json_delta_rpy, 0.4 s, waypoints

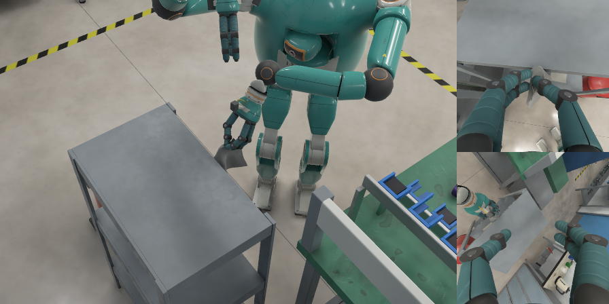R 527 -192 1311, 52 18 -83, 83 12 55, 71, tips 0 -45 146, 12 44 147, -12 44 147. L 511 -196 953, 55 -37 -75, -64 -76 -10, 0, tips 0 6 147, 12 -9 148, -12 -12 146. Camera 1505 -39 2152, -62 -10 -78, -17 99 1

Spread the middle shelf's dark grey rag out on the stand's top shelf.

{"right": {"position": {"x": 0.3, "y": -0.3, "z": -17.2}, "rotation": {"roll": 5.8, "pitch": -3.3, "yaw": -6.1}, "grip": 0.37, "thumb": {"thumb_x": 0.0, "thumb_y": 12.8, "thumb_z": 0.0}, "index": {"index_x": 0.0, "index_y": -12.7, "index_z": 0.0}, "middle": {"middle_x": 0.0, "middle_y": -12.7, "middle_z": 0.0}}, "left": {"position": {"x": 19.7, "y": 16.1, "z": 27.3}, "rotation": {"roll": -0.2, "pitch": -1.1, "yaw": -0.9}, "thumb": {"thumb_x": 0.0, "thumb_y": -20.4, "thumb_z": -10.6}, "index": {"index_x": 0.0, "index_y": 17.5, "index_z": -7.6}, "middle": {"middle_x": 0.0, "middle_y": 11.5, "middle_z": -4.4}}}
